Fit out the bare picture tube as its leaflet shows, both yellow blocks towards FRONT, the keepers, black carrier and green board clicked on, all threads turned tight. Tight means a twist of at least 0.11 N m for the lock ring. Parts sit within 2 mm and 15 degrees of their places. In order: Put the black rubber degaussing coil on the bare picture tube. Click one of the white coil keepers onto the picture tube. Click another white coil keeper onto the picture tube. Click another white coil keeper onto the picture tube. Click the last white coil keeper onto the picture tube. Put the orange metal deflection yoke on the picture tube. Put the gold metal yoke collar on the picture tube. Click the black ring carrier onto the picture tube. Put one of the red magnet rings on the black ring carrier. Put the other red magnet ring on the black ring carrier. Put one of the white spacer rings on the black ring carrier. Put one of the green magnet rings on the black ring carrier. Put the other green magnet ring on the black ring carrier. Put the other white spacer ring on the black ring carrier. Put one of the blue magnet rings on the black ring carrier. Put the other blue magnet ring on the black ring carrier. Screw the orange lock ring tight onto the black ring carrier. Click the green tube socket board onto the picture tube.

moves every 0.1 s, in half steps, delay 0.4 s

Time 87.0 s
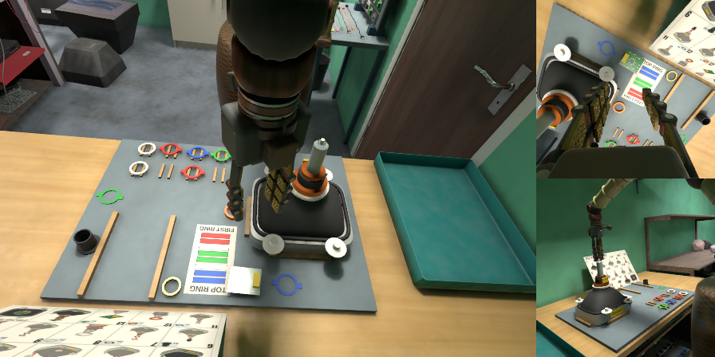C549 R506591316500600501414501449052e510488416

R429588486498478500500
R429588490498478500500
R429586492498478502500
R432586496496480502500
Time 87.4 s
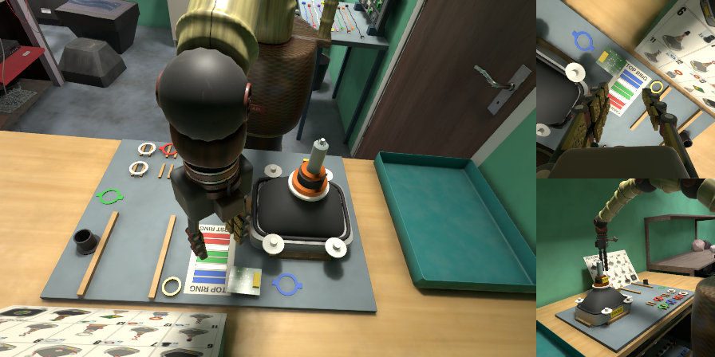C549 R491609310501600501423501436052e502502408

R442576499496480500500
R452562505498478500500
R466542504498478500500
R480528503498480500500
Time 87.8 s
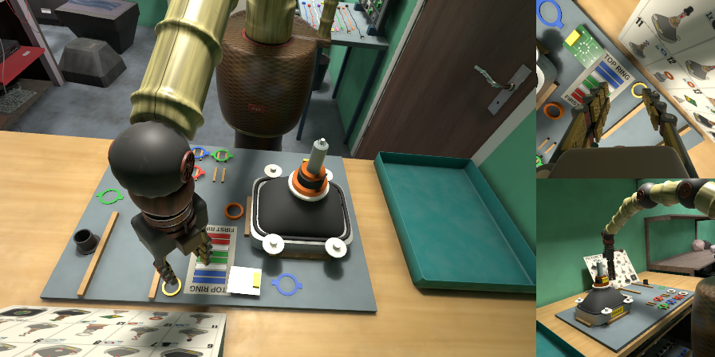C549 R476628307500600501434501424052e494517403

R492512502498488502500
hold
hold
R502496504500500500500
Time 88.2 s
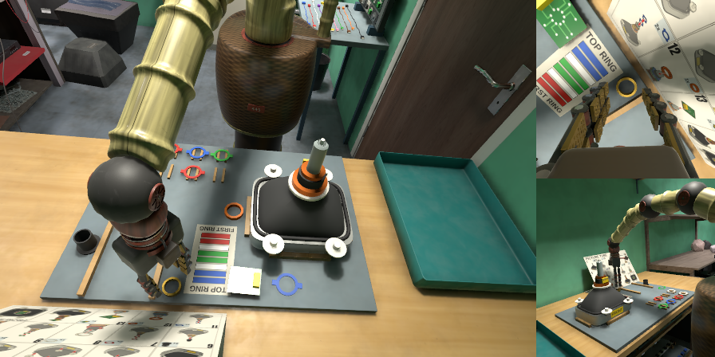C549 R468639307501600500447501415052e490526402

R500498504
R502506502
R506514502
R506524504
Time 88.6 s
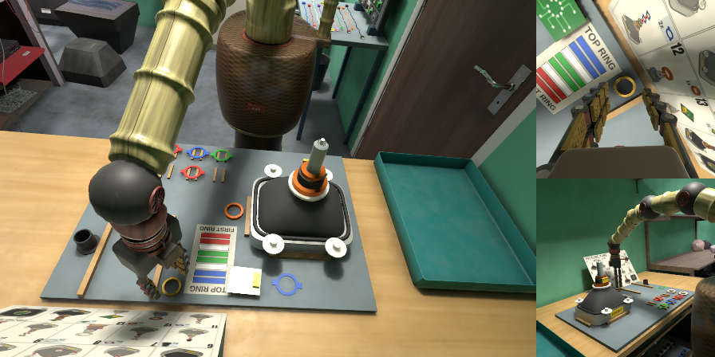C549 R468639307500600500449500414052e490526402

R502528504
R500524504
R500514502
R500504502
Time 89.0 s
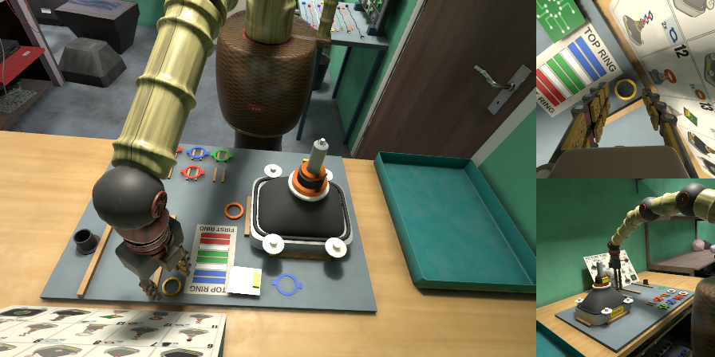C549 R469643307500600500449500414052e490529401

hold
R500496504500500500477
hold
hold
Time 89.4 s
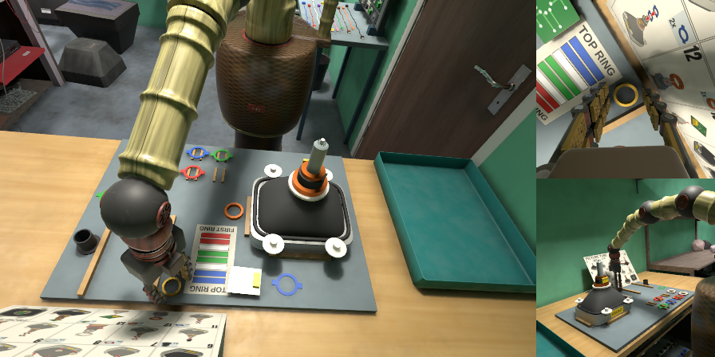C549 R469647307500600500449500414052e490532401

hold
hold
hold
hold
hold
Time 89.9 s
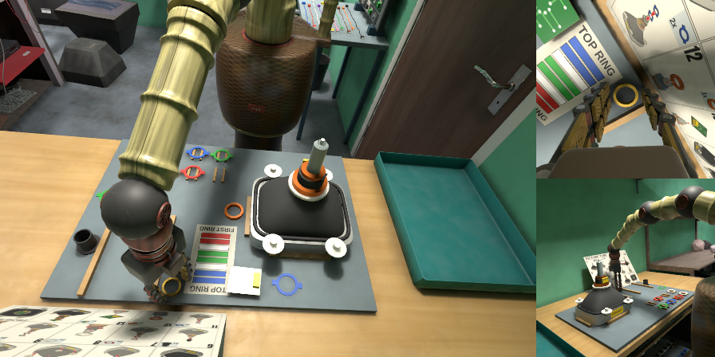C549 R469647307500600500449500414043e490532401

R500496504500500500492
hold
hold
hold
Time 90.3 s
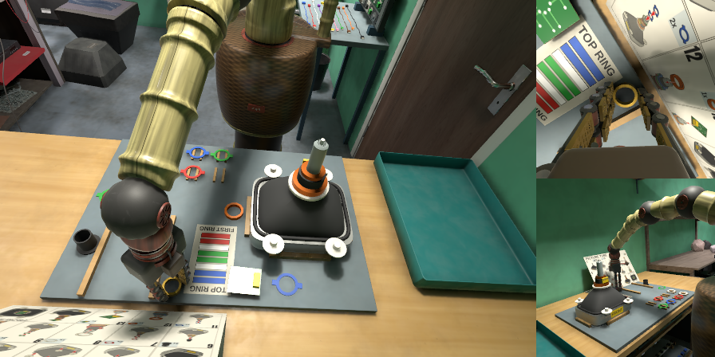C549 R469647307500600500449500414036e490532401

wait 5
R500494504
hold
hold
R502496504
hold
R500494504
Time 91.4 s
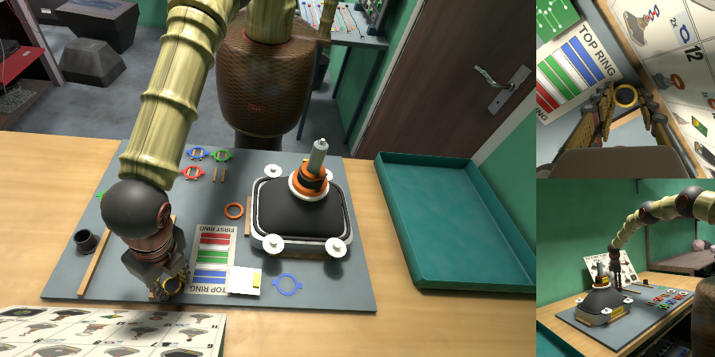C549 R469647307500600500449500414036e490532401

R498482504
R500468504
R504446506
R513430513
R525412519
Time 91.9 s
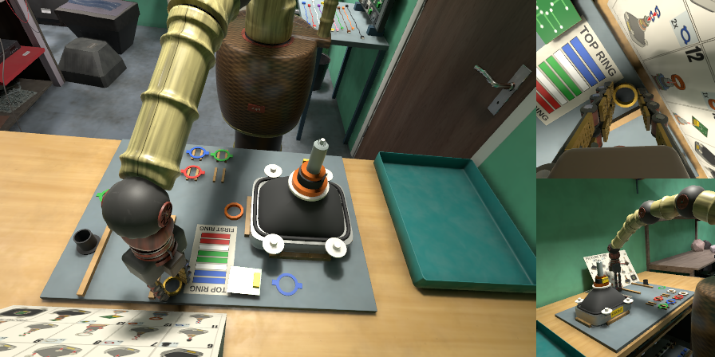C549 R469647308500600500449500414036e490530401

R538404528
R546402533
R552406537
R558410539
